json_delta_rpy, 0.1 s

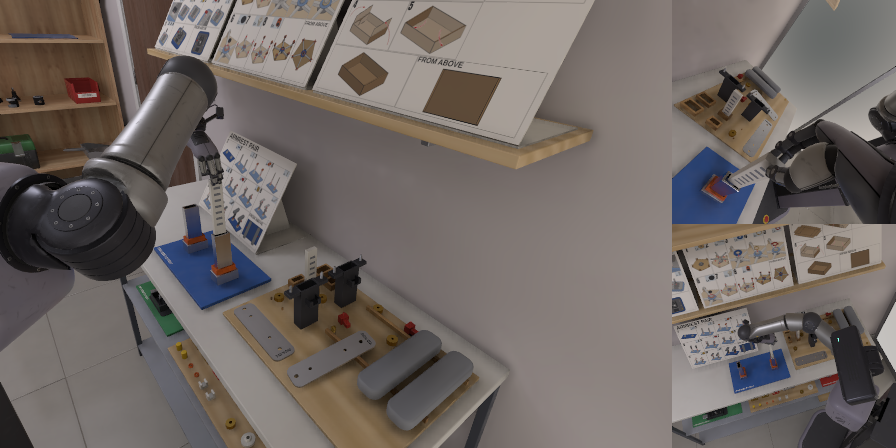R 514 -106 300, 7 -8 -99, -75 -67 0, 7, tips 12 26 104, 20 45 105, 5 46 105, -8 37 47. Base. Camera -299 -484 655, 88 9 -47, 13 -99 5

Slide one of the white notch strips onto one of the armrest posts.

{"arm": {"position": {"x": 0.3, "y": 0.4, "z": -1.5}, "grip": 0.00}}
